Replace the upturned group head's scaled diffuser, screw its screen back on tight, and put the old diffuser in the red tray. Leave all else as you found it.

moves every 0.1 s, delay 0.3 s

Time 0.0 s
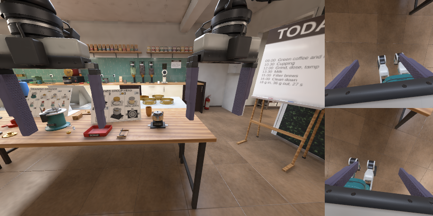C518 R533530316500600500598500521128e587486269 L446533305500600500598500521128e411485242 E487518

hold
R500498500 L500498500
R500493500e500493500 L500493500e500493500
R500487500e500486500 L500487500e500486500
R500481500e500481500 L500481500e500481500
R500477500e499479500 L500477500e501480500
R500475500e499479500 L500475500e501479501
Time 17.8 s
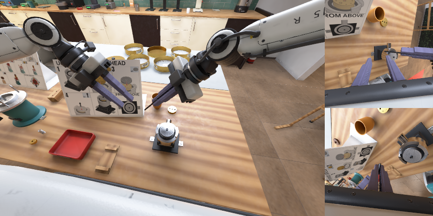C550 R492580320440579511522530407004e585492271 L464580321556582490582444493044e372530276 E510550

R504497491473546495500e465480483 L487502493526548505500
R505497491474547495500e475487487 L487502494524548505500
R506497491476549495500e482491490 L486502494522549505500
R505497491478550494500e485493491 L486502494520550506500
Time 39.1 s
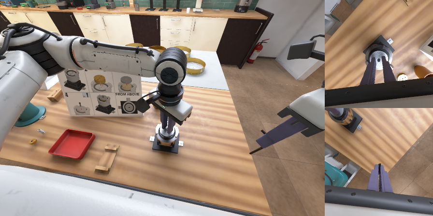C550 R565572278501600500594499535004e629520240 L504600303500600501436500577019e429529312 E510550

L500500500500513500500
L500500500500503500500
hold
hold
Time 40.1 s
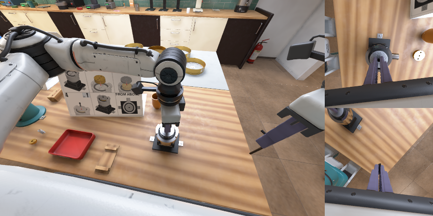C550 R565572278501600500594499535004e629520240 L504600303500600501495499600008e429530312 E510550

L500501500500441500500
L500501500500441500500e501493499
L500500500500442500500
L500500500500442500500
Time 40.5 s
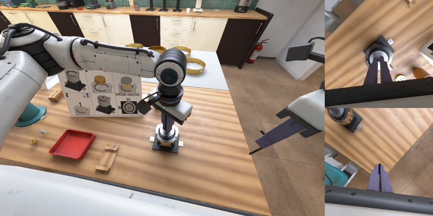C550 R565573278501600500594499535004e629520240 L504600303500600501417499556008e429529312 E510550

L500500500500442500500
L500500500500442500500e500496500
L500500500500441500500
L500500500500441500500e501493499
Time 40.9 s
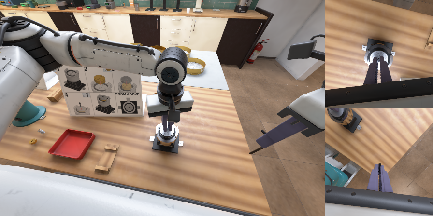C550 R565572278501600500594499535004e628520240 L504599303499600500402499481008e430526312 E510550

L500500500500442500500
L500500500500442500500
L500500500500442500500e500494499
L500500500500441500500
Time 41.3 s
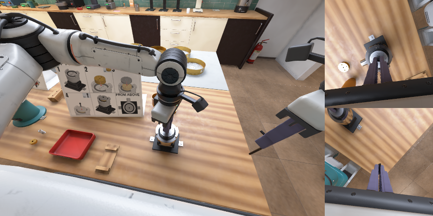C550 R565573277501600500594499535004e629520240 L503600303499600500463500407008e430525312 E510550

L500500500500441500500e502492498
L500500500500442500500
L500500500500442500500
L500500500500442500500e500494499
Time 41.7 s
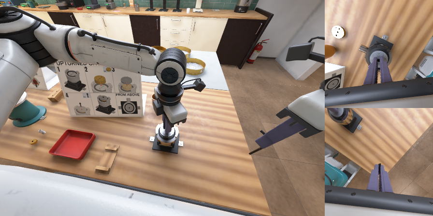C550 R565573278501600500594499535004e629520240 L503600303500600500539500408008e430522311 E510550

L500500500500442500500
L500500500500441500500e500491498
L500500500500441500500
L500500500500442500500e501490497
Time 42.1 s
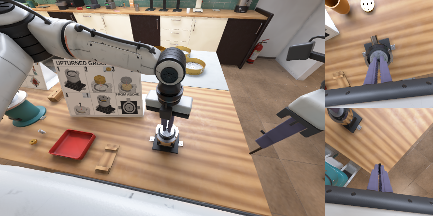C550 R565573278501600500594499535004e629520240 L504600303500600500599500483008e430519311 E510550

L500500500500442500500
L500500500500446500511
L500500500500465500500e501493498
L500500500500486500500
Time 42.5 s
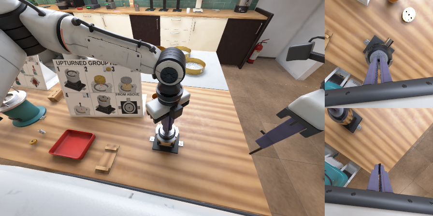C550 R565573278501600500594499535004e629520240 L504600303500600500575500567008e430515310 E510550

hold
hold
hold
hold
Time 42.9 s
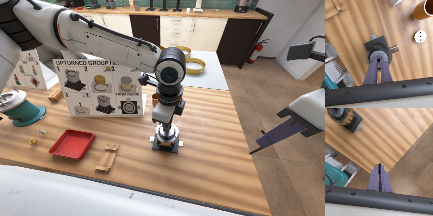C550 R565573278501600500594499535004e629520240 L504600303500600500540500592010e431512309 E510550

hold
L500501500500518500540
L500501500500536500540
L500500500500547500540e498506502
L500500500500554500540
L500500500500558500540
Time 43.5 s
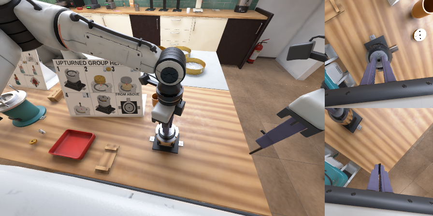C550 R565573278501600500594499535004e629520240 L504600303500600500550500587019e431513309 E510550

L500500500500559500521e499508502
L500500500500558500500
L500500500500558500500
L500500500500558500500e501505501
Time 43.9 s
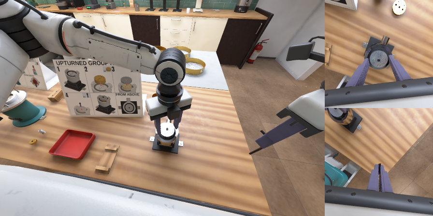C550 R565573278501600500594499535004e629520240 L504600303500600500593500536062e430517310 E510550

L500500500500558500500
L500500500500558500500
L499500500500558500500
L499500501501558500500e501504501
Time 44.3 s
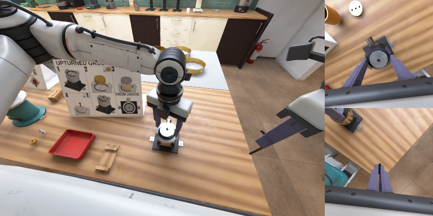C550 R565573278501600500594499535004e629520240 L504600303500600499587499450072e430520311 E510550

L500500500501558500500
L500501499500559500500
L500501500500559500500e501503500
L500500501500558500500
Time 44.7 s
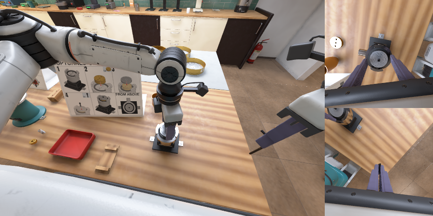C550 R565573278501600500594499535004e629520240 L503600303500600499505499400072e430524311 E510550

L500499500500558500500
L500499500500558500500
L500500500501558500500e498504501
L501500500501558499500
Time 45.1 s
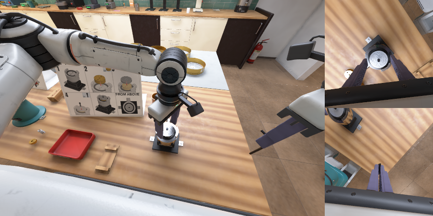C550 R565572278501600500594499535004e629520240 L503600303499600500425499434072e430525312 E510550

L501501500500558500500e500501500
L500501500500558500500
L500499500500557500500
L499500500500551500500
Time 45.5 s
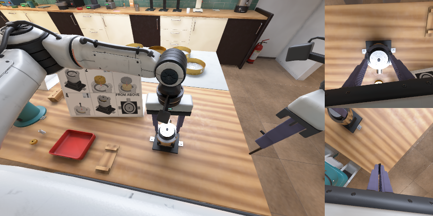C550 R565573278501600500594499535004e629520240 L504600303500600501400500506072e429528312 E510550

L500501500500541500500e499500500
L500503500500524500500
L500505500
L500506500
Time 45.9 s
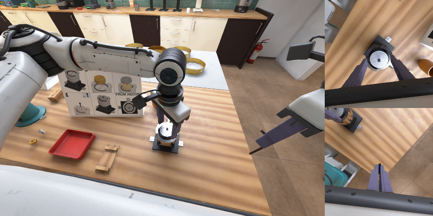C550 R565573278501600500594499535004e629520240 L504600303500600501447500585072e429530312 E510550

L500504500500500500460
L500502500500500500460
L500501500500500500460
L500500500500500500460
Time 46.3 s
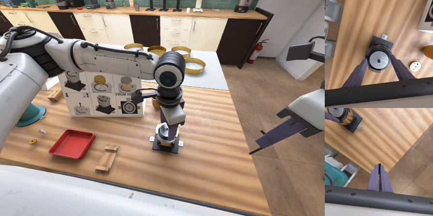C550 R565573278501600500594499535004e629520240 L504602303501600501466500594072e429530312 E510550

L500500500500500500490
L500500500500499500490
L500500500500499500490
L500500500500500500500
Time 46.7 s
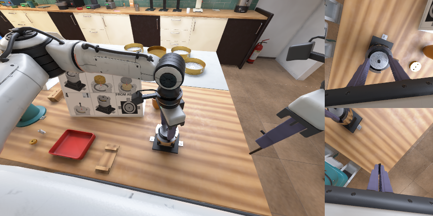C550 R565573278501600500594499535004e629520240 L504602303501600501467500594058e429530312 E510550

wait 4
L500497500
L500495500500498500500
L500496500500489500500
L500497500500477500500
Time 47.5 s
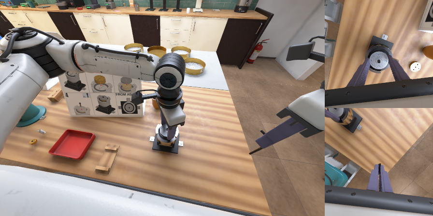C550 R565573278501600500594499535004e629520240 L504602303501600501466499594058e429530312 E510550

L500497500500463500500
L500497500500452500500
L500497500500448500500e501495500
L500497500500447500500
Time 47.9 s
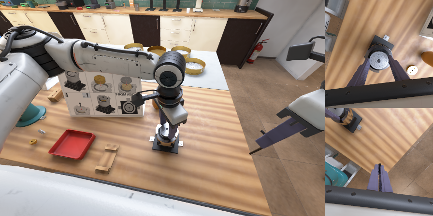C550 R565573277501600500594499535004e629520240 L504601303500600501450500586058e429530312 E510550

L500497500500447500500e501492499
L500497500500447500500
L500497500500447500500
L500497500500446500500
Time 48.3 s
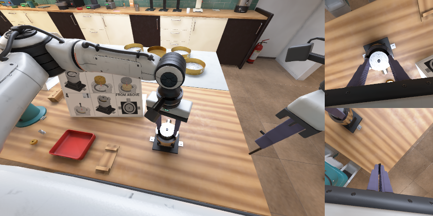C550 R565573277501600500594499535004e629520240 L504602303500600501407500537058e429530312 E510550

L500497500500446500500e501492499
L500497500500447500500
L500497500500447500500
L500497500500447500500
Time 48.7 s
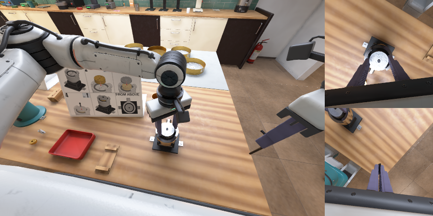C550 R565573278501600500594499535004e629520240 L504601303500600500409500458058e429528312 E510550

L500497499500447500500e501493499
L500497499500447500500
L500497499500447500500
L500498500499447500500e500491498
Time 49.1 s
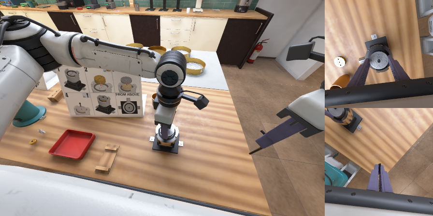C550 R565573277501600500594499535004e629520240 L504601303500600500479500402058e430526312 E510550

L500501500499446500500
L500500500500448500500
L500500499500458500500
L500500499500470500500
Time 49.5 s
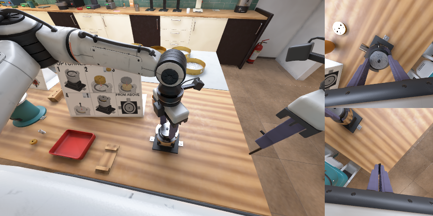C550 R565573278501600500594499535004e629520240 L504601303500600500548500412058e430522311 E510550

L499500500500484500500
hold
hold
hold
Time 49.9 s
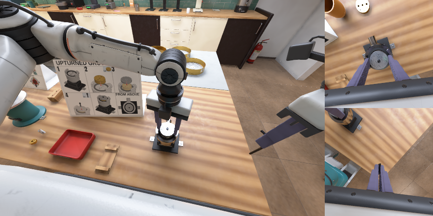C550 R565573278501600500594499535004e629520240 L504600303500600499593500464058e430520311 E510550

L500484500
L497469499500505500500
L483474495499521500500
L468487491499538501500e469498494
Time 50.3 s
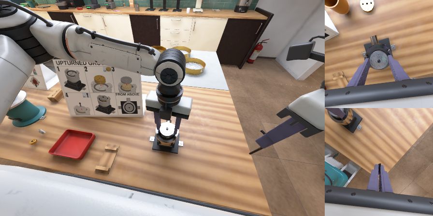C550 R565573278501600500594499535004e629520240 L504600303500600500596500472058e430520311 E510550

L459496489500547500500e462502491
L457499488500551500500
L457500488500552501500
L458502489500551501500
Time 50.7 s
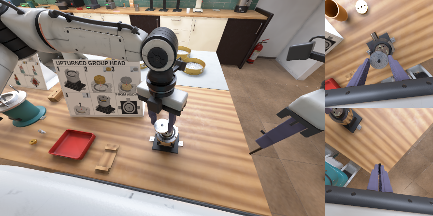C550 R565573278500600500594499535004e629520240 L496591301500600499583499444058e421517309 E510550

L464511490500544501500
L471522492500534501500e475514487
L483538496500521501500
L493552499500509501500
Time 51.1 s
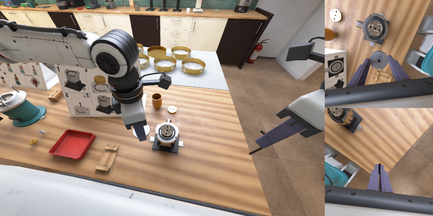C550 R565573278500600500594499535004e629520240 L480590296500600500528500404058e402522303 E510550

L498559499500503500500
L500557500
L500543500
L500526500e503511501
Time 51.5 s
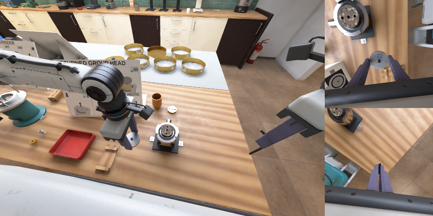C550 R565573278501600500594499535004e629520240 L469604294499600499485499401058e395531300 E510550

L501516500
L500512500
L500507500
L500502500
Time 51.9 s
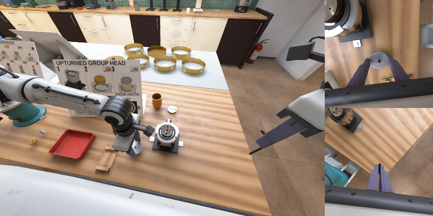C550 R565573278501600500594499535004e629520240 L469626293499600500483499401058e397541301 E510550

L500500500
hold
L500500500500500500516
hold
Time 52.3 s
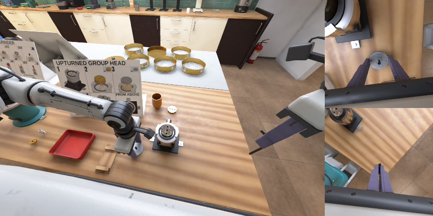C550 R565573278501600500594499535004e629520240 L469630293500600500484500401058e397543301 E510550

hold
hold
hold
hold
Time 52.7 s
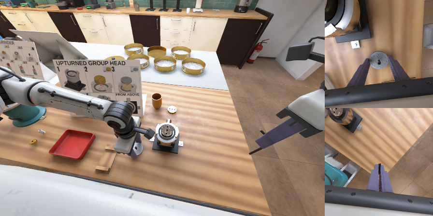C550 R565573278501600500594499535004e629520240 L469630293500600500484500401058e397543301 E510550

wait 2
L500491500
L500480500
L500465500
L500452500500500500494
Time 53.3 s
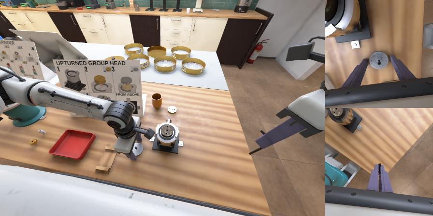C550 R565573278501600500594499535004e629520240 L469630293500600500484500401074e397543301 E510550

L501446500
L503446501e501469498
L513454503
L525465506
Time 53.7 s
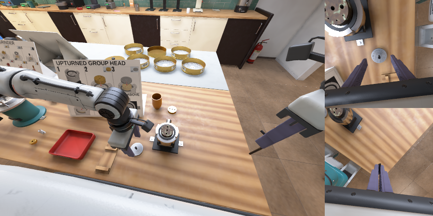C550 R565573278501600500594499535004e629520240 L469615294500600500484500401074e395536300 E510550

L539480511
L550492514
L554498514
R500500500500500501500 L551500514500500500500e551496514
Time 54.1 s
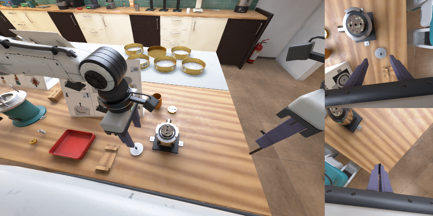C550 R565573278501600500594499535004e629520240 L475595295500600500484500401068e400525302 E510550

L539500511
L525500507
L512500503
hold
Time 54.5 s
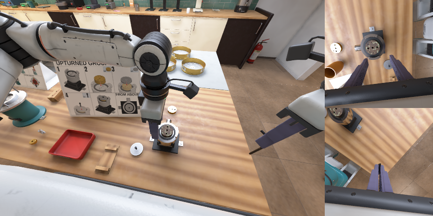C550 R565573278500600500594500535004e629520240 L497593301498600499484499401068e423522310 E510550

hold
hold
L500508501
L500516501
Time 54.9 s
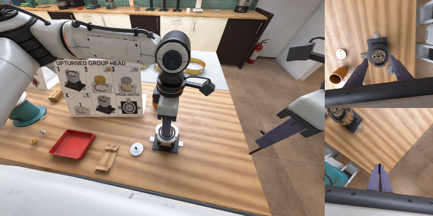C550 R565573278500600500594500535004e629520240 L504593303499600499484499401068e430522311 E510550

L500521500
L500522500
L500518500
L500513500
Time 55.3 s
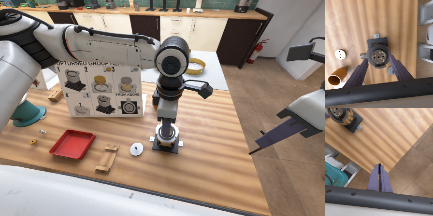C550 R565573278500600500594500535004e629520240 L504596303499600500484499401068e430524312 E510550

L500507500
hold
hold
L500500500500500500460
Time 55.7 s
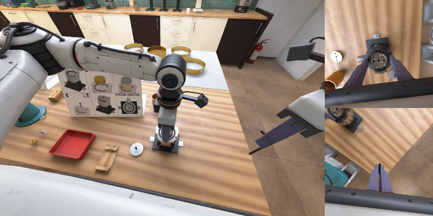C550 R565573278500600500594500535004e629520240 L504604303499600500484499401068e430529312 E510550

L500500500500500500460
L500500500500500500460
hold
L500500500500500500460
L500500500500500500490
